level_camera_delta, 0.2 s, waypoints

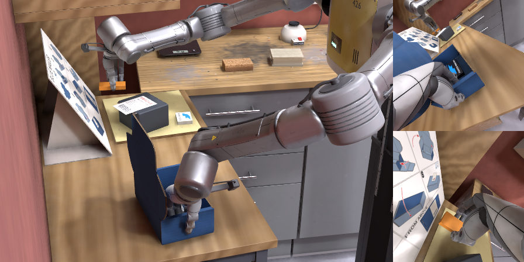R -275 799 1813, 0 100 0, -12 0 99, 31, tips 15 27 134, 25 73 135, 7 74 135, -12 74 132. L -29 875 1161, 0 100 0, 35 0 -94, 4, tips 17 -42 133, 25 -61 135, 6 -62 134, -11 -62 131. Base. Camera 911, 0 47 88, 100 1 0

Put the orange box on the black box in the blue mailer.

R514477472500487499485t502524493i498486496m500494498r500496499 L500501500500500500496t493471486i497515494m500507497r500504499 B500500500
